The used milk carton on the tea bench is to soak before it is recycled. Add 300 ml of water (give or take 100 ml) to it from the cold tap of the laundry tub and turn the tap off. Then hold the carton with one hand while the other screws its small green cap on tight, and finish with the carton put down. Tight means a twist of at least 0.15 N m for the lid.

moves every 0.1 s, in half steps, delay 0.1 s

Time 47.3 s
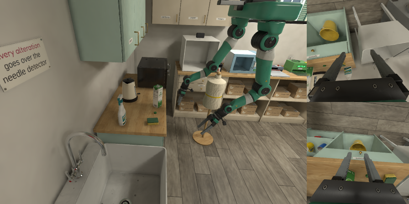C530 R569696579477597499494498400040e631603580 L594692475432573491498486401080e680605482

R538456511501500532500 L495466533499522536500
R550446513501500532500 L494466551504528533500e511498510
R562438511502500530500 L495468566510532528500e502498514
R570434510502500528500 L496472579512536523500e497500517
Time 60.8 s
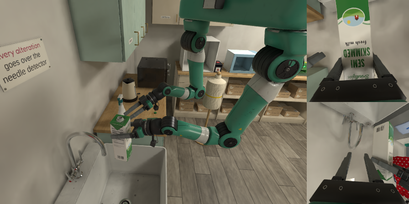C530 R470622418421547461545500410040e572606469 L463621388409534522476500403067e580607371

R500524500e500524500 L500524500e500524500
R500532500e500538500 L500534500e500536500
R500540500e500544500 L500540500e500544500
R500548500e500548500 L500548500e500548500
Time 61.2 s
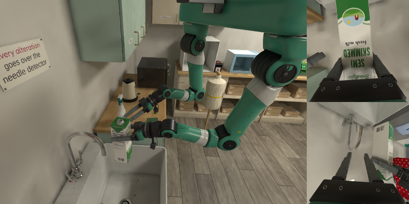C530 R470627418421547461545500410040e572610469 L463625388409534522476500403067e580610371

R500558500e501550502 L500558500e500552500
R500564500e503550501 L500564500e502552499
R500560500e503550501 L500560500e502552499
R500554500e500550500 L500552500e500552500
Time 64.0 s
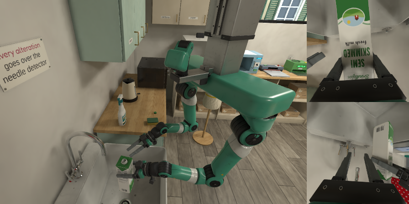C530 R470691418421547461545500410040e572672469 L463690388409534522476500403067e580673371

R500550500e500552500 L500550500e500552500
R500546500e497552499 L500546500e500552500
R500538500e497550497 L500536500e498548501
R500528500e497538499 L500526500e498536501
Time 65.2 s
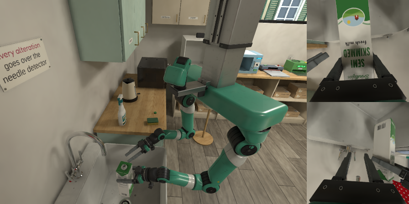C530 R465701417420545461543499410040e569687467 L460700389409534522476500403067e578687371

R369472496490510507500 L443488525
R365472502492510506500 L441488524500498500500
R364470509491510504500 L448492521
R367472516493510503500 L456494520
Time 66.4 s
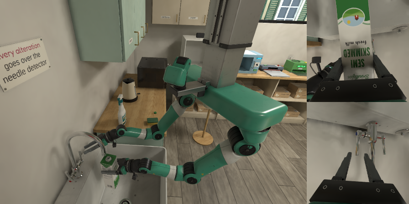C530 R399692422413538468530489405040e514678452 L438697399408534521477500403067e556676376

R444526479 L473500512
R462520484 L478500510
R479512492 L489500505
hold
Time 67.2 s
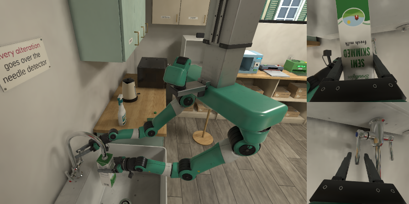C530 R389696418413539469529489405040e502669449 L433697401408534521477500403067e550672378

hold
hold
hold
hold
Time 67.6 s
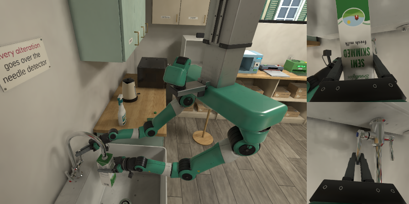C530 R389696419413539469529489405013e502669450 L433697401408534522477500403067e550672378

hold
hold
R509500496505500502500
R515500495510500502500
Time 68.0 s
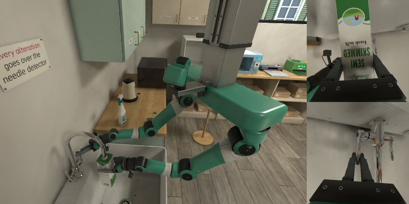C530 R389696419413539469529489405013e502669450 L433697401408534522477500403067e550672378

R528502494515500504500
R535506495520500504500
R540510495522502505500
R541516495522506505500
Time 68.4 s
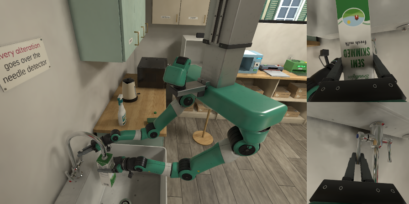C530 R392697419412538473528497404013e506672449 L433697401408534522477500403067e550672378

R540520495520510504500
R537524494516510502500
R531524495513510501500
R526522495511510500500
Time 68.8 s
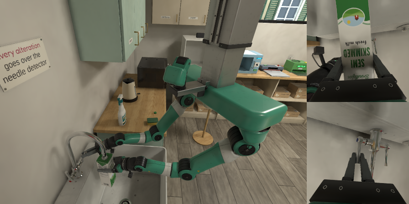C530 R398699419409537481523506403013e512676448 L433697401408534522477500403067e550672378

hold
hold
hold
hold
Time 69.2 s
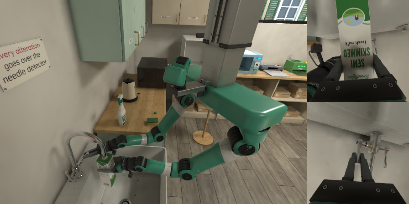C530 R400700419408536484520508402013e515678447 L433697402408534522477500403067e550672378

hold
hold
hold
hold
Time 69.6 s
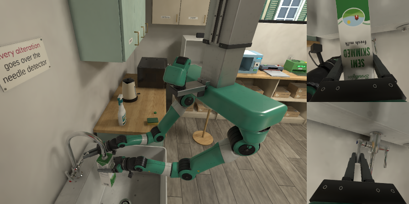C530 R400700419408536484520508402013e515678447 L433697402408534522477500403067e550672378

hold
hold
hold
hold
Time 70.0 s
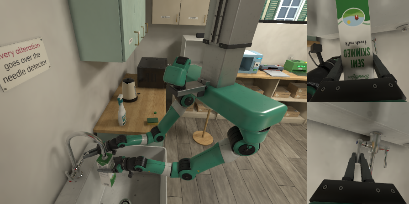C530 R400700419408536484520508402013e515678447 L433697402408534522477500403067e550672378

hold
hold
hold
hold
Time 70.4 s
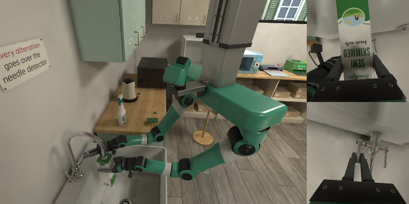C530 R400700419408536484520508402013e515678447 L433697402408534522477500403067e550672378

hold
hold
hold
hold
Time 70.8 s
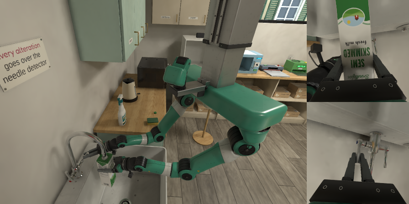C530 R400700419408536484520508402013e515678447 L433697402408534522477500403067e550672378

hold
hold
hold
hold
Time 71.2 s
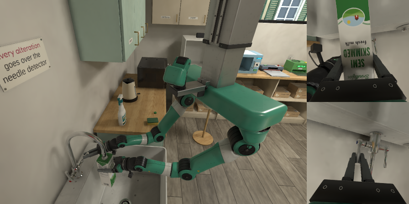C530 R400700419408536484520508402013e515678447 L433697402408534522477500403067e550672378

hold
hold
hold
hold
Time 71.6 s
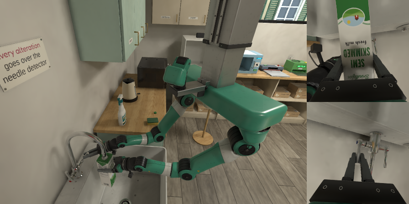C530 R400700419408536484520508402013e515678447 L433697402408534522477500403067e550672378

hold
hold
hold
hold
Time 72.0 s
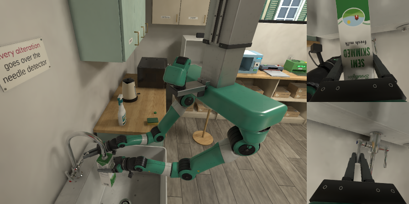C530 R400700419408536484520508402013e515678447 L433697402408534522477500403067e550672378

hold
hold
hold
hold
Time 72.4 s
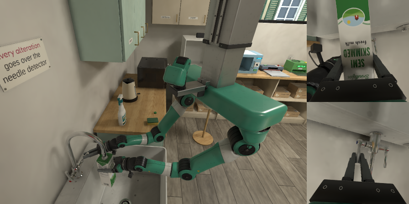C530 R400700419408536484520508402013e515678447 L433697402408534522477500403067e550672378

hold
hold
hold
hold
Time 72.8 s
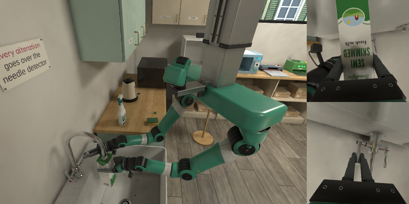C530 R400700419408536484520508402013e515678447 L433697402408534522477500403067e550672378

hold
hold
hold
hold
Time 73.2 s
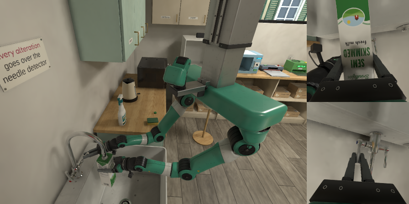C530 R400700419408536484520508402013e515678447 L433697402408534522477500403067e550672378

hold
hold
hold
hold
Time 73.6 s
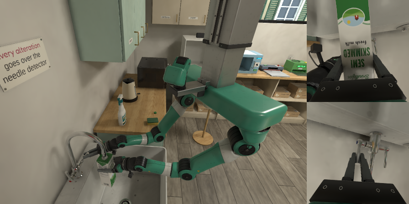C530 R400700419408536484520508402013e515678447 L433697402408534522477500403067e550672378

hold
hold
hold
hold
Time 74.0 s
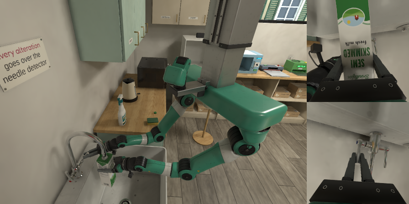C530 R400700419408536484520508402013e515678447 L433697402408534522477500403067e550672378

hold
hold
hold
hold
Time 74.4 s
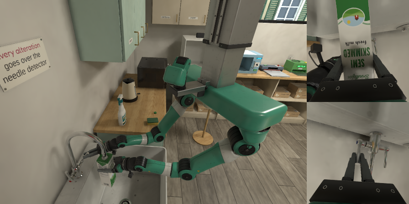C530 R400700419408536484520508402013e515678447 L433697402408534522477500403067e550672378

hold
hold
hold
hold
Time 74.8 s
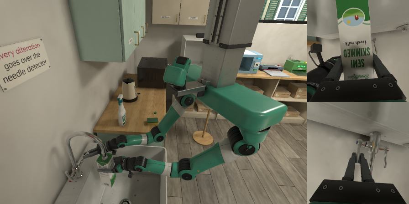C530 R400700419408536484520508402013e515678447 L433697402408534522477500403067e550672378

hold
hold
hold
hold
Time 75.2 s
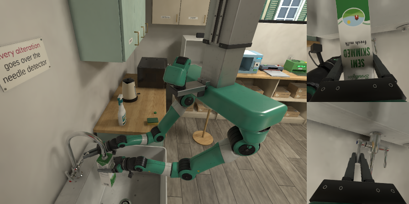C530 R400700419408536484520508402013e515678447 L433697402408534522477500403067e550672378

hold
hold
hold
hold
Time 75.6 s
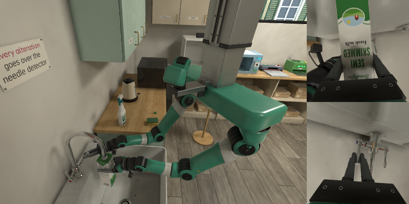C530 R400700419408536484520508402013e515678447 L433697402408534522477500403067e550672378

hold
hold
hold
hold
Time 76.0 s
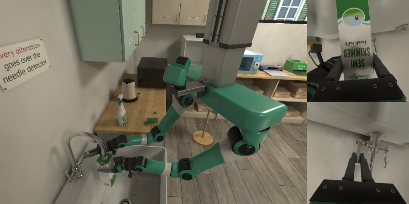C530 R400700419408536484520508402013e515678447 L433697402408534522477500403067e550672378

hold
hold
hold
hold
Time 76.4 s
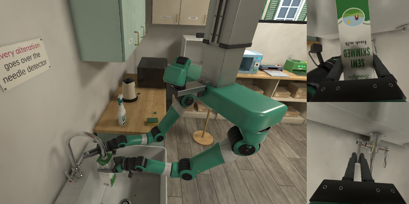C530 R400700419408536484520508402013e515678447 L433697402408534522477500403067e550672378

hold
hold
hold
hold
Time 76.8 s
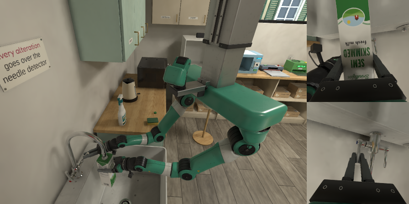C530 R400700419408536484520508402013e515678447 L433697402408534522477500403067e550672378

hold
hold
hold
hold
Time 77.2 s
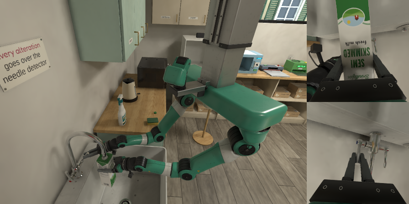C530 R400700419408536484520508402013e515678447 L433697402408534522477500403067e550672378

hold
hold
hold
hold
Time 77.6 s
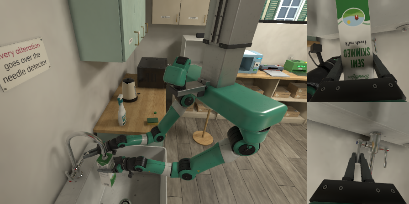C530 R400700419408536484520508402013e515678447 L433697402408534522477500403067e550672378

hold
hold
hold
hold
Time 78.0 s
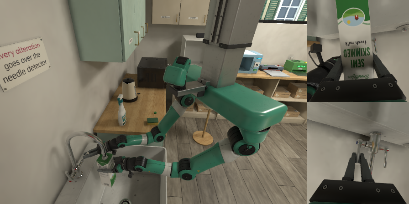C530 R400700419408536484520508402013e515678447 L433697402408534522477500403067e550672378

hold
hold
R501504493505498496500
R494498492502494495500
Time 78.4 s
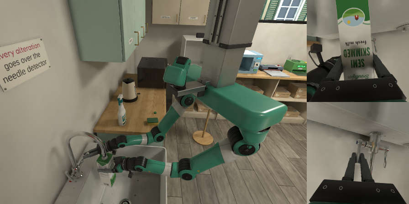C530 R400700419408536484520508402013e515678447 L433697402408534522477500403067e550672378

R483492492498490495500
R470484492493488494500
R461478491487488495500
R455476492481488497500
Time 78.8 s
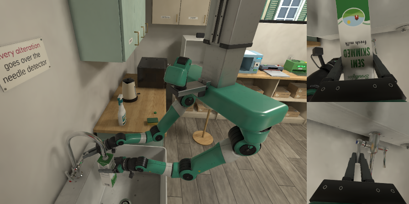C530 R398699419411540479525506403013e513676448 L434698401409534521477500403067e550672378

R457482493481490497500
R462486493482496499500
R469490494485498500500
R473492494487500501500
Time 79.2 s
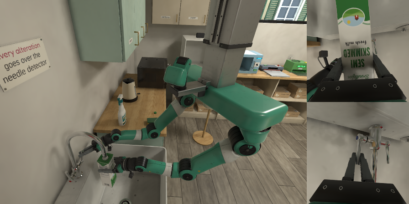C530 R393697419413540472529496404013e506672449 L433698401409534521477500403067e550672378

R478494495489500500500
R482494495
R482494495492500501500
R484494494492500501500
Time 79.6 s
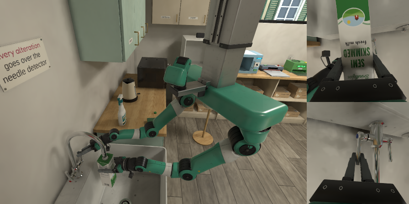C530 R390697419413540470529491405013e503670449 L433698401409534521477500403067e550672378

R484494494492502501500
R485496496
hold
R489496494496500502500
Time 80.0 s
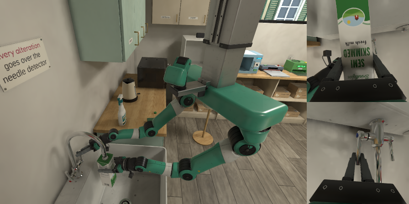C530 R389697419413539470528489405013e502669449 L433698401409534522477500403067e550672378

R491496495
hold
hold
R497498497500500500500
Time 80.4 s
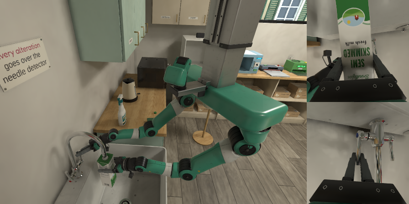C530 R389697419413539469528488405013e502668449 L433698401409534522477500403067e550672378

hold
hold
hold
R497498499
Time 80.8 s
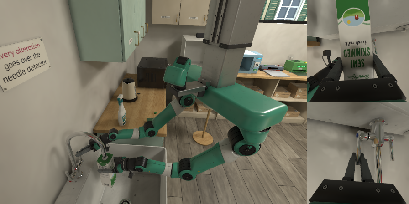C530 R389697419413539470528489405013e502669449 L433698401408534521477500403067e550672378

hold
hold
hold
R499498498500500500527
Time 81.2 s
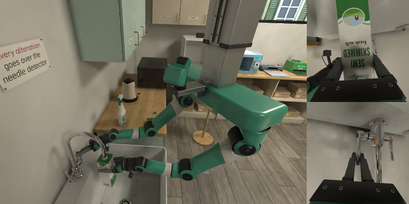C530 R389697419413539470528489405013e502669450 L433698401408534521477500403067e550672378

hold
hold
R500502500
hold
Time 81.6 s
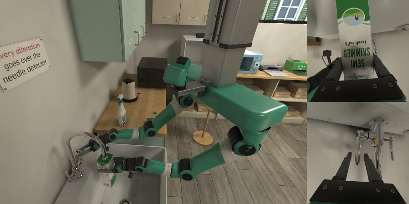C530 R389696419413539470528489405040e502669449 L433698401408534521477500403067e550672378

R506496504498500501500 L504498498
R518488505 L511498495
R539480513 L521500493
R563474518501498502506 L530500489
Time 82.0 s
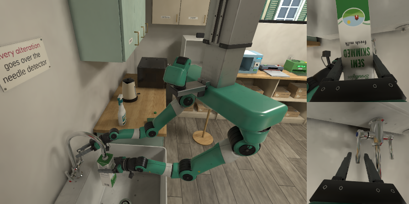C530 R391695419413539469528488405040e504670450 L434697401409534522477500403067e550672378

R584474515503498503500 L533500485
R600484503503496503500 L536498484
R612498487505494502500 L536498484
R619512473506492504500 L536496484
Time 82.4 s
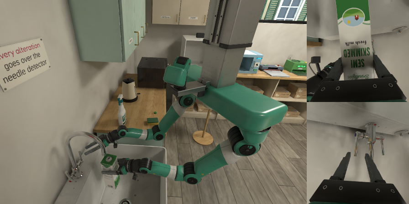C530 R405692421413538469530490405046e515679452 L440698398409534522477500403067e556677376

R624520468506490504500 L536498482
R627526469505490502500 L536500482
R627526476504490500500 L536502482
R628524482506490499500 L538504483
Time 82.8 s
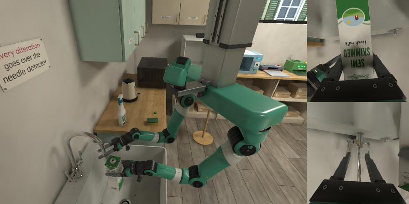C530 R427695417414538466535494406046e534686454 L446698395409534522477500403067e562680374

R628524488507490497500 L544504480
R629524494507490497500 L549506478
R631524503508490494500 L552510479500502500500
R631522509508490494500 L552512479
